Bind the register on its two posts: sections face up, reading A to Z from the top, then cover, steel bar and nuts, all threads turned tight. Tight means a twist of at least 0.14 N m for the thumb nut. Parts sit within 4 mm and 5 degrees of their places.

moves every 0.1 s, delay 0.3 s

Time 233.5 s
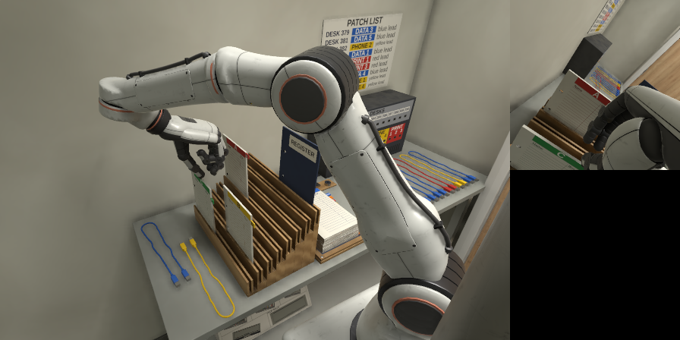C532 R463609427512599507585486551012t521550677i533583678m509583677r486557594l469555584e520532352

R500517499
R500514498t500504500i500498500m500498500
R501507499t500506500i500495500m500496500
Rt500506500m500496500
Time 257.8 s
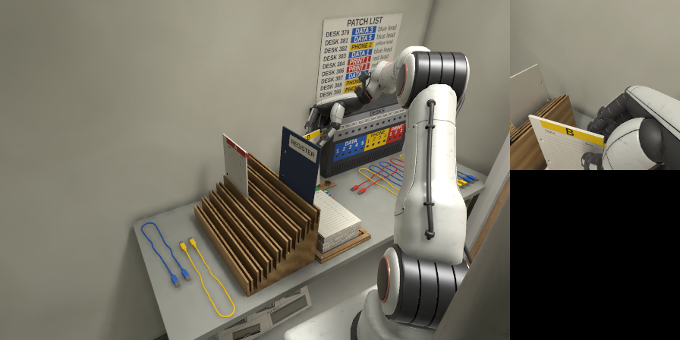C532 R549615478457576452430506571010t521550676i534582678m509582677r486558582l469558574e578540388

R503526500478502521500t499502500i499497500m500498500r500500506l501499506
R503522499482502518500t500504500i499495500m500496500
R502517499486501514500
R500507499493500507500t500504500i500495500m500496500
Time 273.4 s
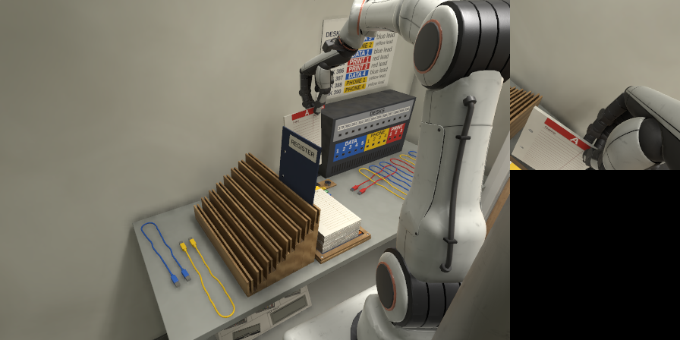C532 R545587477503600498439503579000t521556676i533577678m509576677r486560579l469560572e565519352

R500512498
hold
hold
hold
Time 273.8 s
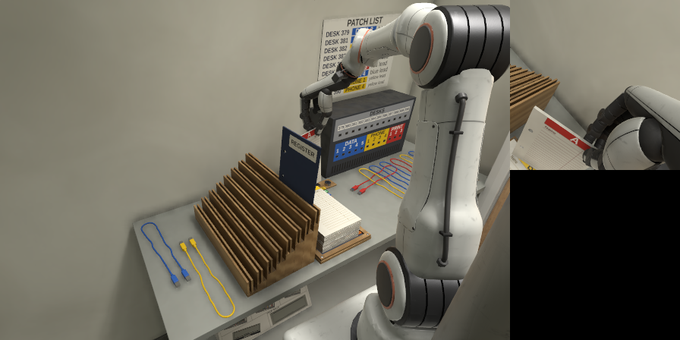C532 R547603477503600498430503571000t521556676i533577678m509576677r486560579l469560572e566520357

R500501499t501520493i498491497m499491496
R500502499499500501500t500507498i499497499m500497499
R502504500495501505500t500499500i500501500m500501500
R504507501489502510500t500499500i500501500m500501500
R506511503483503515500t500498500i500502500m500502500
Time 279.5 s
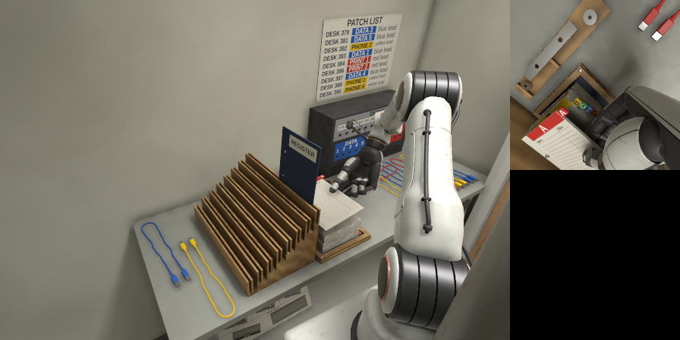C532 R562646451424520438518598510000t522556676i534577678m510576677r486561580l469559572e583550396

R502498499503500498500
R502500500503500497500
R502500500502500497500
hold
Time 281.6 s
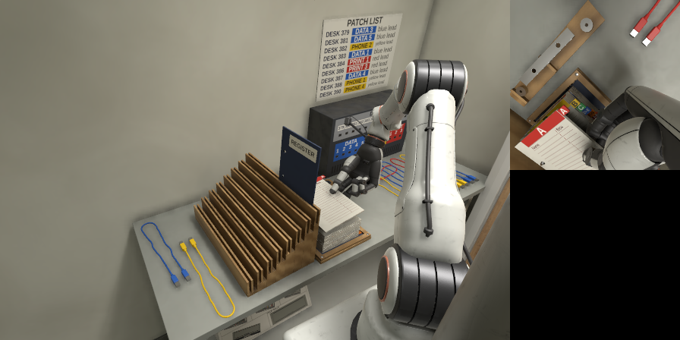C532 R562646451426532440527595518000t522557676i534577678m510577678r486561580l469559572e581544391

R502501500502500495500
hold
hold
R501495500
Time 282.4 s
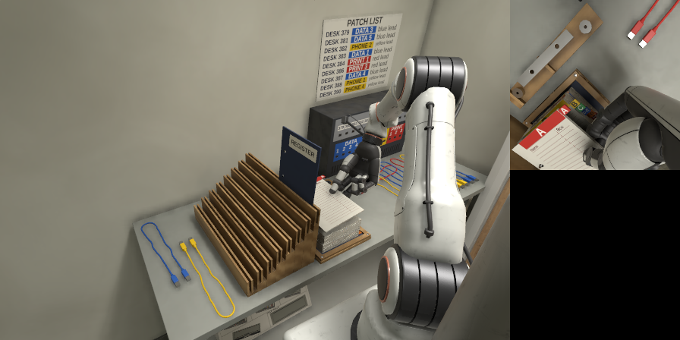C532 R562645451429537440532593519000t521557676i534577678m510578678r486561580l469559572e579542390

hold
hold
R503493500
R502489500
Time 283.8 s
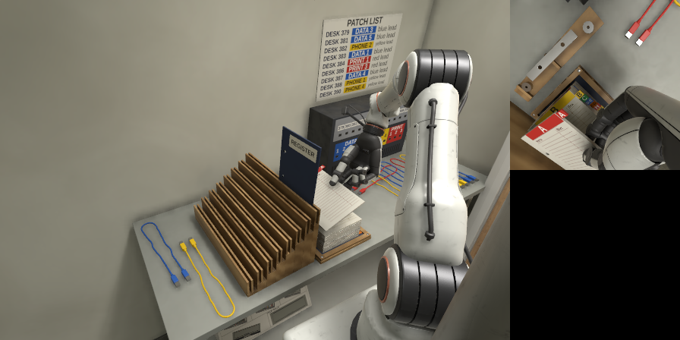C532 R561638450429537440532593519000t522557676i534577678m510577678r486561580l469559572e578538386

R503490500i497488496m498485493
hold
hold
R499499499
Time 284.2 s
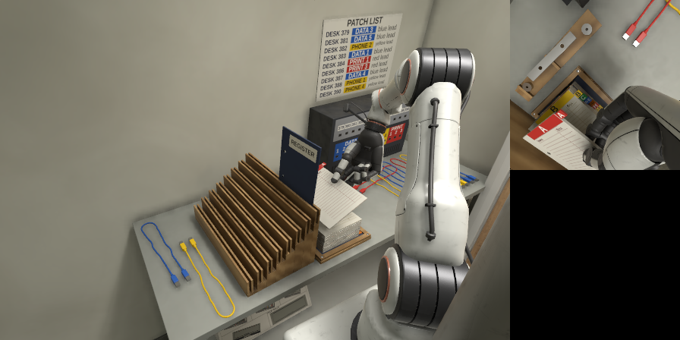C532 R562635450429538441532593520000t521557676i534577678m510577677r486561580l469559572e578538386

hold
hold
hold
R499499498
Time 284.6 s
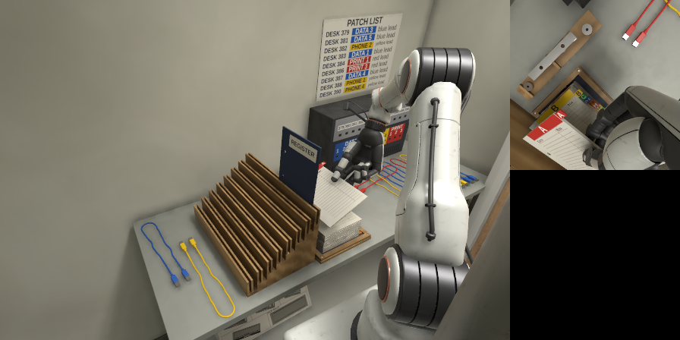C532 R562634450429537441532593520000t521557676i534577678m510577678r486561580l469559572e578538385

R498499498
hold
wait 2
R507500503498500502500
R515500507496501505500
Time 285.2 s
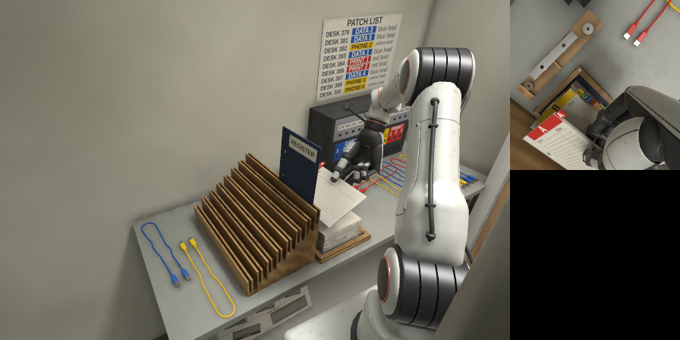C532 R562634450429537440532593520000t521557676i534577678m510577678r486561580l469559572e578537385

R520503510495501507500
R519506510495501507500
R511513506496501506500
R504519501497501505500
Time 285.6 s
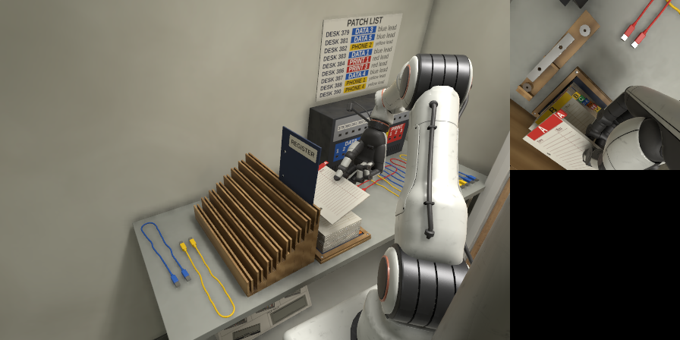C532 R566634452427532440528595516000t521556676i534576678m510577678r486561580l469559572e580541388

R500520499497501504500
R500518498497500503500
R500510498
hold
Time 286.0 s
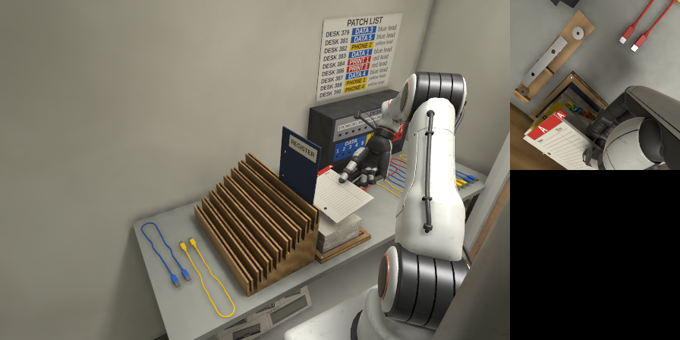C532 R570640455424522439521597510000t521556676i534577678m510577678r486561580l469559572e586551396

hold
R500499499
R499498499500501501500
R495493497500501502500
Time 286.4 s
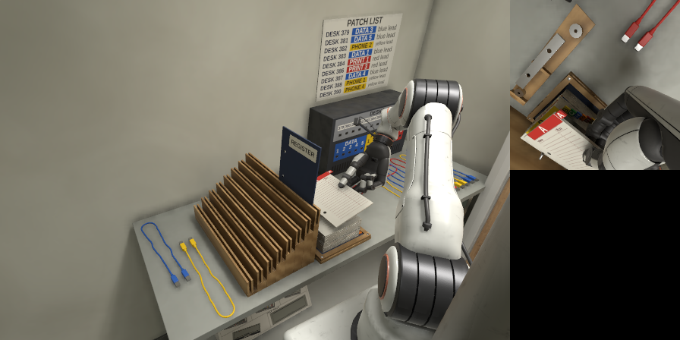C532 R570644455424520438519598508000t521556676i534577678m510577678r486561580l469559572e587555399

R490488494499501502500t503527490i497488495m498485492
R484488491500500500500
R481492489501500498500
R485500491501500498500
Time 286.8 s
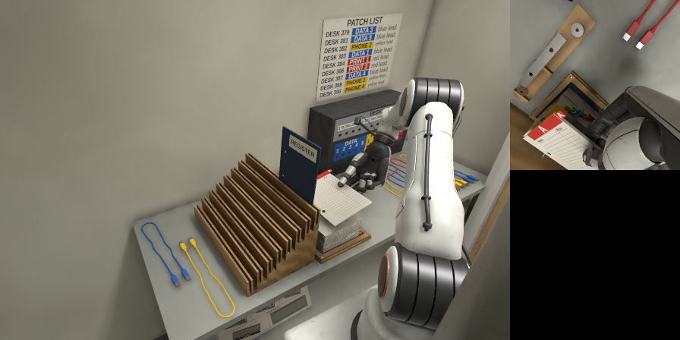C532 R569642454423518439517598507000t521556676i534576678m510577678r486561580l469559572e587554398

R492506495501500499500
R498509497
R499508498501500499500
R499506498502500497500
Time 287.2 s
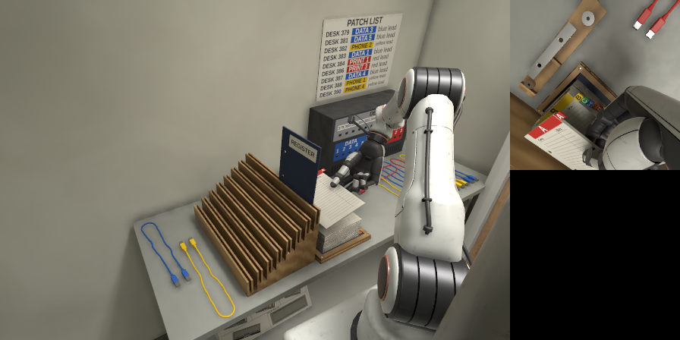C532 R562641451423520439519598508000t521556677i534576678m509577677r486561580l469559572e583548394

R500504499502500496500
R500501499501500497500
hold
R500499499501500499500
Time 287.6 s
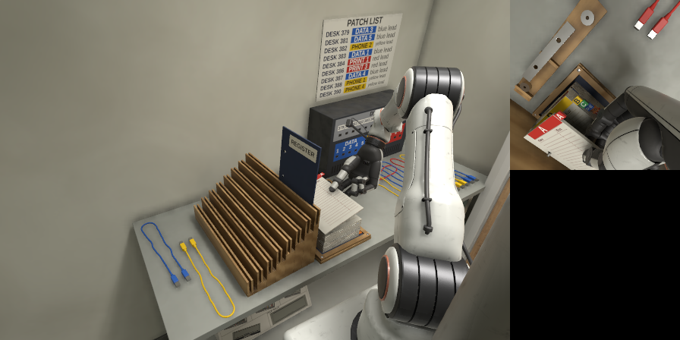C532 R562645450424524440522597510000t521556677i534576678m509577677r486561580l469559572e583548394

hold
hold
R499499499
Rt503521493i498492497m499489495
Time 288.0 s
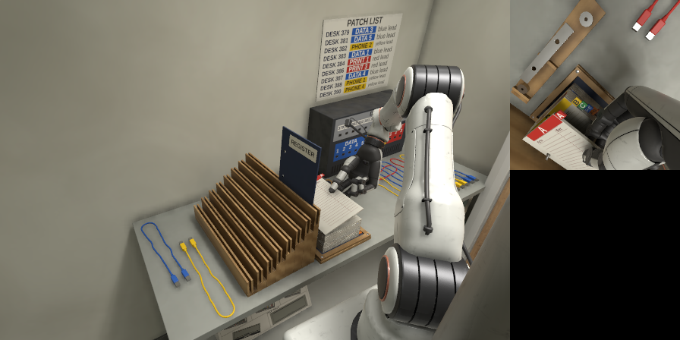C532 R562646450424526440524596511000t521556677i534576678m509577677r486561580l469559572e582547394

R499499498t501507498i499497499m499496498
Rt500499500i500501500m500501500
Rt500499500i500501500m500501500
Rt500499500i500502500m500502500
Rt500498500i500502500m500503500
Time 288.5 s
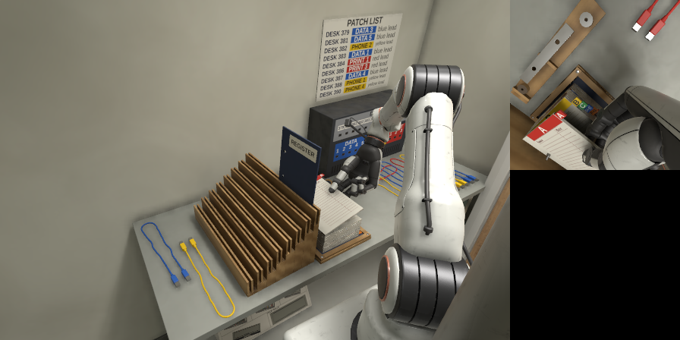C532 R562646450424526440524596511000t521556677i534577678m509577678r486561580l469559572e582547394

Rt500496499i500505500m500506500r500499502l500499502
Rm500507501r500500505
Ri499503500m500508502r500499506l501497507
Rt500499500m500509502r500495506l501498505
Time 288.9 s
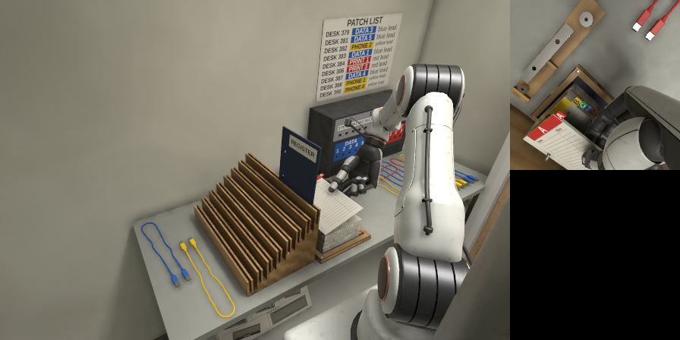C532 R561645450424526440524596511005t521552677i534579678m509578677r486561580l469559572e582546393

Rm500509502r500496506l501497505
Rm500510503r500499507l501498504
Rm500510503
Rm501511504r500500503l501500502
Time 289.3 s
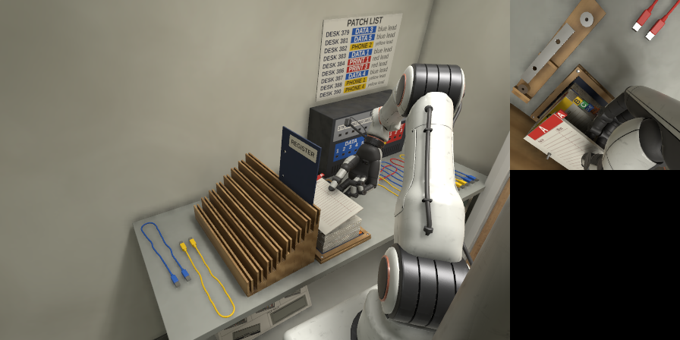C532 R561645450424526440524596512011t521550676i534583678m509580676r486557588l469556579e582546393

Rr500500501l500501502
R501502499500500500500m501512504
R505503501502500496500
R510504504505500491500m501512504
R515505507507499488500m501512504l501501501
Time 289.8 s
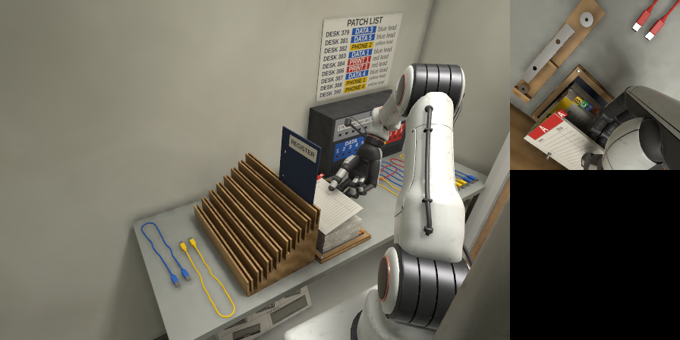C532 R561645450424527440525596512012t521549676i533583678m509581677r486557594l470555584e582546393

R517503508507499488500
R520499509505500490500m500502501
R520493509504500493500m499493498
R512480505504500495500m499491498
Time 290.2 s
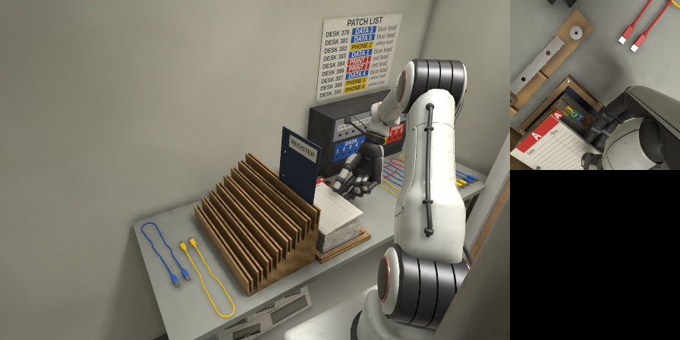C532 R567648453429541442537591519017t521549676i534584678m510592680r486557594l470555584e580544391

R501467497504500495500m500493498
R490459488506500492500
R483457483508500488500
R479455479509500487500
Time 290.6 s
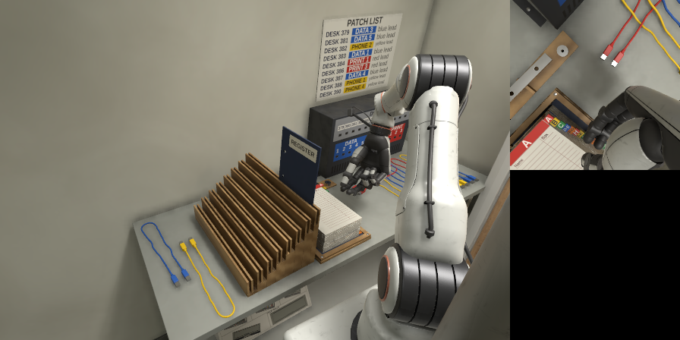C532 R573643457434551445546586524014t521549676i534584678m509585679r486557594l470556585e580541389

R477456477510500486500
R477457477510500486500
R474455476510500485500
R472452474511500484500
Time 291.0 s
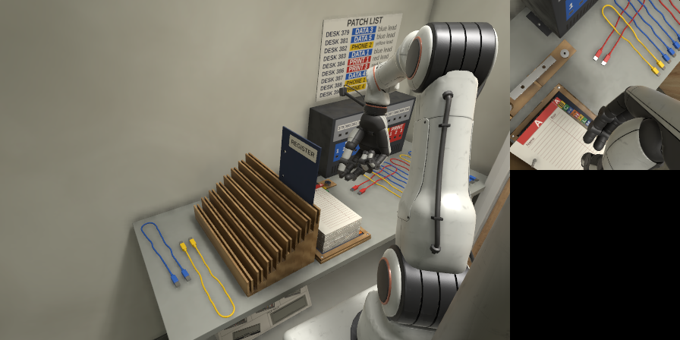C532 R567625450443568454560573534013t521549676i534583678m509584678r486557594l470556585e572526370

R471451473511499484500
R470449471512499483500
R468449470512500482500
R468451470512500483500
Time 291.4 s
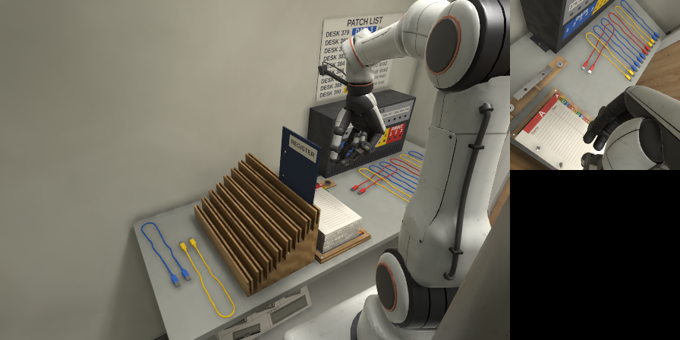C532 R557606440461587469574550545013t521549676i534583678m509584678r486557594l470556585e565517342

R470455472511500484500
R472460473510500484500
R471463473509500485500
R472470473508500487500
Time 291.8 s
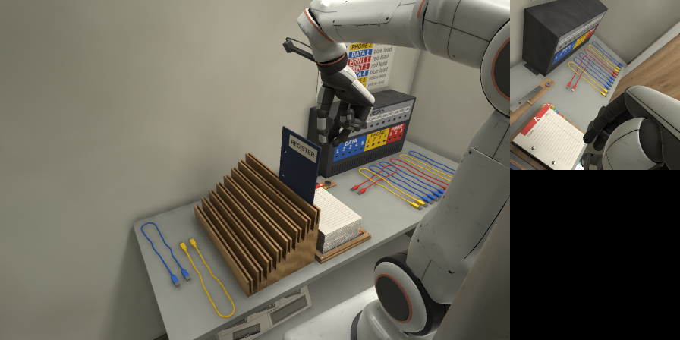C532 R545585428485598489584518552013t521549676i533583678m509584678r486557594l470556585e568516319

R477484477506500490500
R485496485503500494500
R493501493
hold
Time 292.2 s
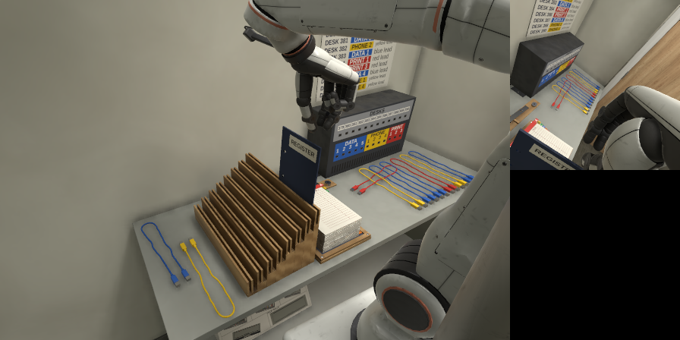C532 R535570416507600506585491552013t521549676i533583678m509584678r486557594l470556585e576517316

hold
hold
hold
hold
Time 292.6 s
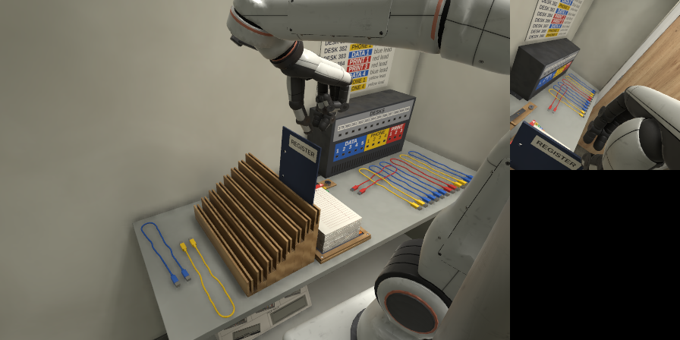C532 R532570414511599508585487551013t521549676i533583678m509584678r486557594l470556585e576517318

R501500501
R501501501
hold
R501500500
hold
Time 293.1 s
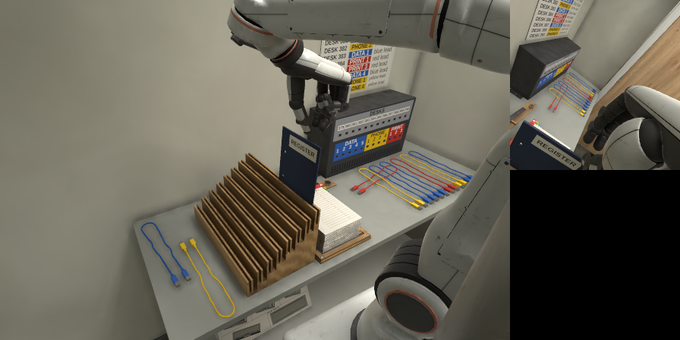C532 R532571414510599507585487552013t521549676i533583678m509584678r486557594l470556585e576517318

hold
R504505502499500500500
R507511504498500501500
R506518503
R502521501
R500520499
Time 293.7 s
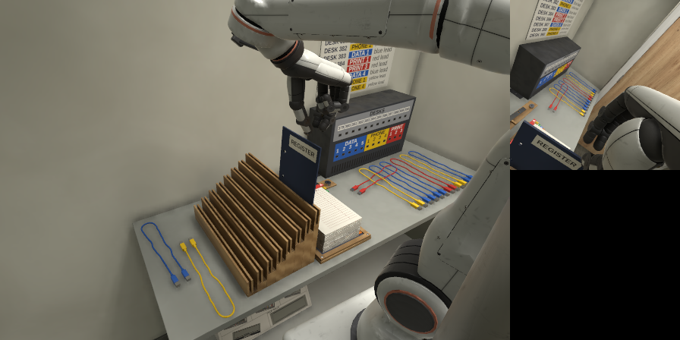C532 R533571414510599507585488552013t521549676i533583678m509584678r486557594l470556585e576517318

R499517499
R499513499
R500511499i500498500m500498500
R500506499t500504500i500495500m500495500
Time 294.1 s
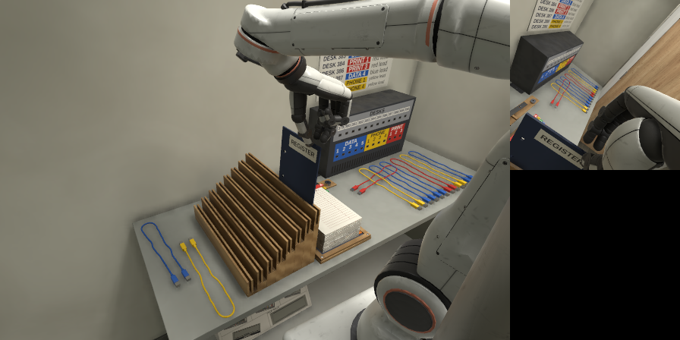C532 R534580415510599505585489552013t521549676i533583678m509584678r486557594l470556585e576517317

Ri500495500m500495500
R501500500t500504500i500494500m500494500
Rt500504500i500494500m500494500
hold
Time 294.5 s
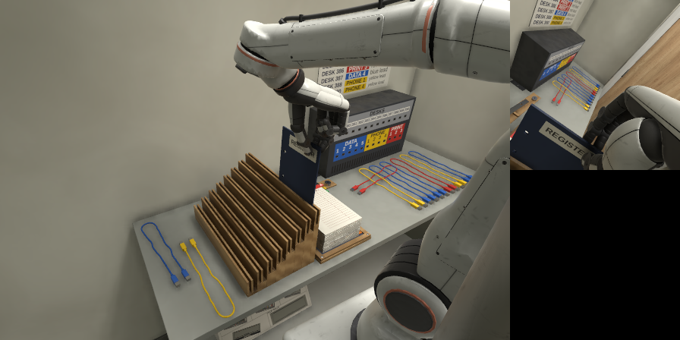C532 R534585414510599506585489552010t521550676i534581678m509581678r486557594l470556585e576517318

Rt501507498i499496498m499497498r500500499l500500499
R500500500t502518493i498492496m499493495r500500496l500500496
Rt503528488i497488494m499488493
Rr500500496l501501496
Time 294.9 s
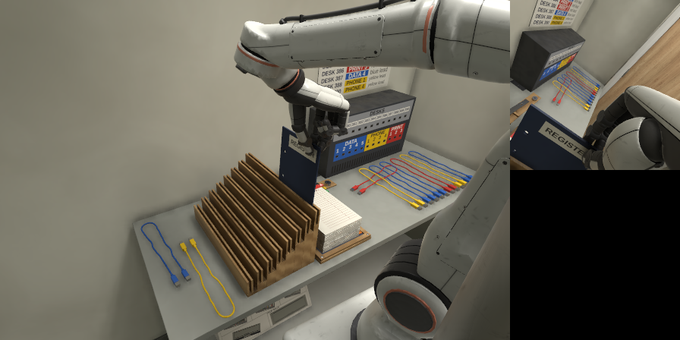C532 R534585414510599506585489552001t521553677i534575679m510575679r486557594l470556585e576517318

Rt503526490i496486495m498487494r500500496l501501496
Rr500500496
Rr500501496l500501497
R501499500r499501496l500501497
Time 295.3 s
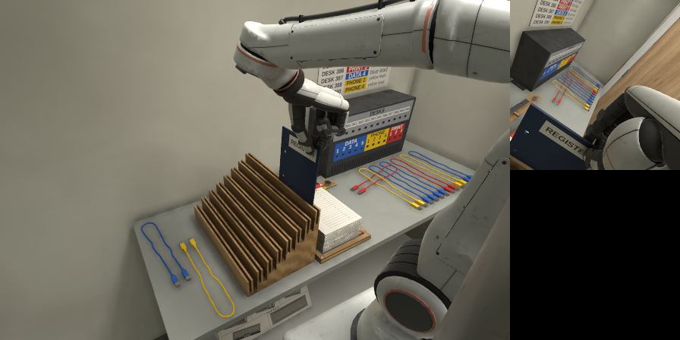C532 R534585414510599506585489552000t522556676i534575678m510575678r486557589l470556581e576517318

R502492501499500502500
R504482502497500505500i498487494r499501497l500501497
R506469503497500505500
R508458504498500504500r500502498l500501498
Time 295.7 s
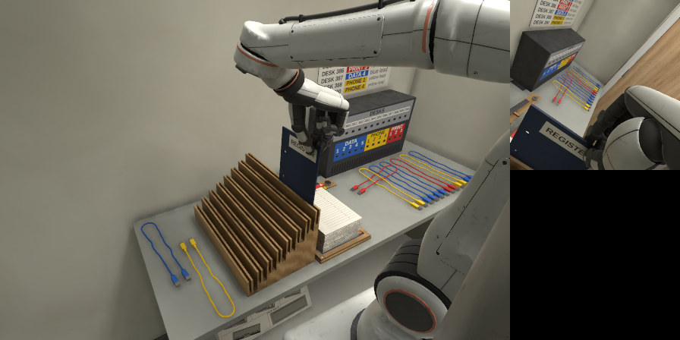C532 R534585414510599506585489552000t521555676i533575678m508575678r486558584l470558576e576517318

R510456510498498504500
R511460518497493505500r500502498
R510463533497485504500
R509463547499477502500
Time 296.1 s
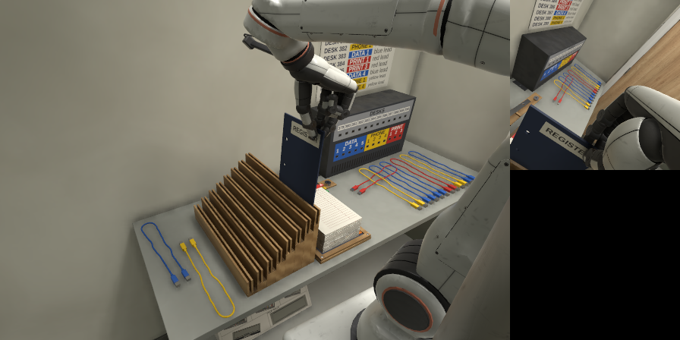C532 R535573416503600502585496552000t521555676i534574678m508575678r486559581l469559573e576517316

R508468554500472501500
R508473556500470501500
R510483558499470502500
R512496559497470503500
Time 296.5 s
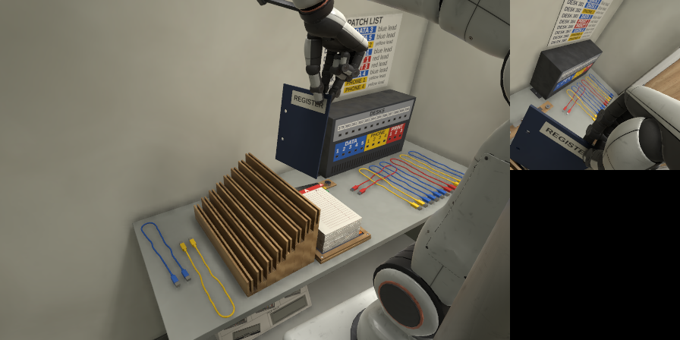C532 R539556429498600496572504569000t521555676i534574678m508575678r486560580l469559572e570516319

R515515557495471504500
R517532553493472505500
R514542542495472504500
R509545530499471504500
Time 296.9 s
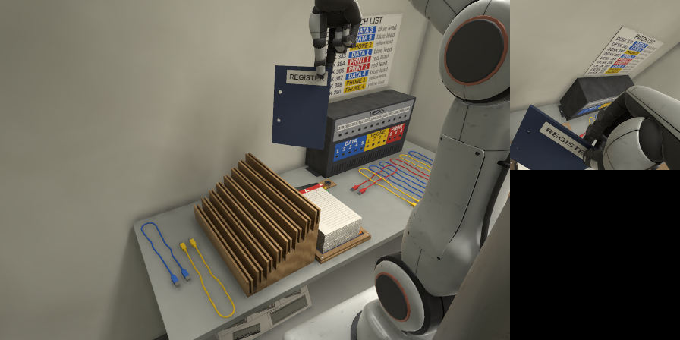C532 R542548453499599489534511593000t521555676i534574678m508575678r486560580l469559572e563516334

R504545518503470504500
R501544510507470504500
R498543505509471504500
R497542502509472504500
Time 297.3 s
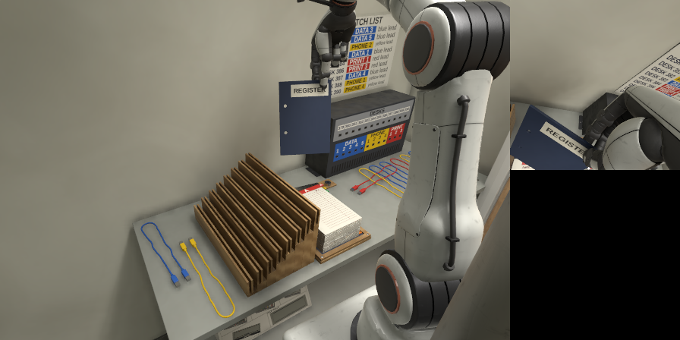C532 R547564472502598479491521597000t521555676i534574678m508574678r486560579l469559572e563519353

R497544501508475504500
R498543500507480504500
R498537499504487503500
R498529498502494502500
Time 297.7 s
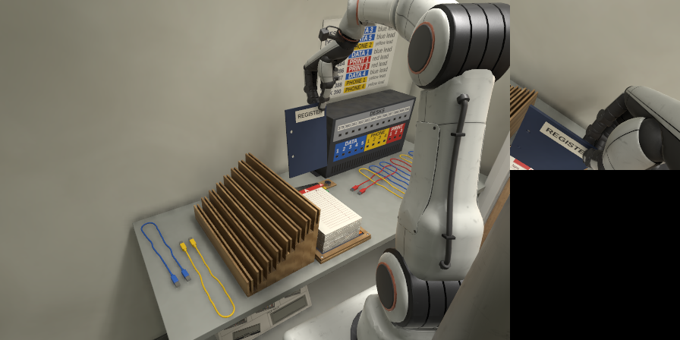C532 R548583477505599491447511584000t521555676i534574678m508575678r486560579l469559572e565519355

R498516498501498501500
hold
R500500498
hold
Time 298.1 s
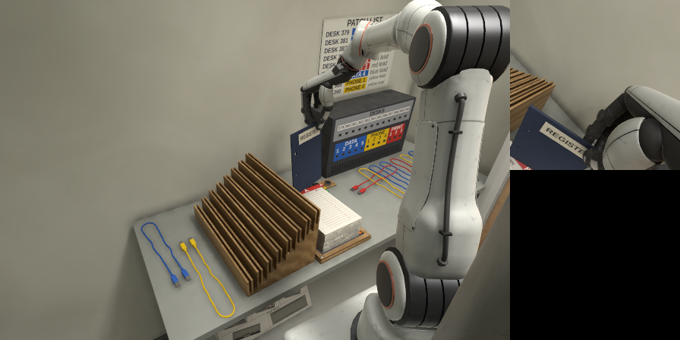C532 R547599478503600498430503572000t521555676i534574678m508575678r486560579l469559572e566520357

hold
hold
R499499498
R499499497
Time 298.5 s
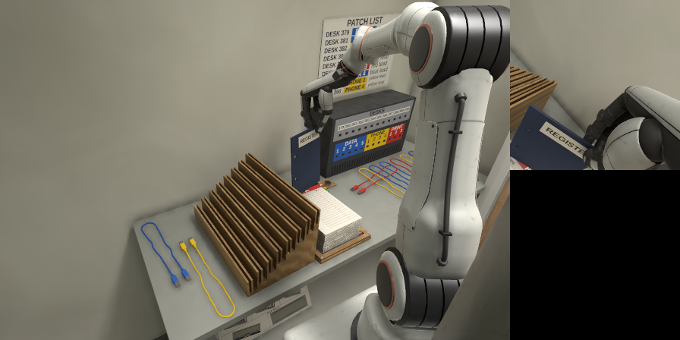C532 R547601478502600499430503571000t521555676i534574678m508575678r486560579l469559572e566520357

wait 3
R500501499t502517494i498492497m500493496
R500502499499500501500t500503499i500499499m500499499
R502503500494500505500t500499500i500501500m500501500
R504506501489501510500t500499500i500501500m500501500
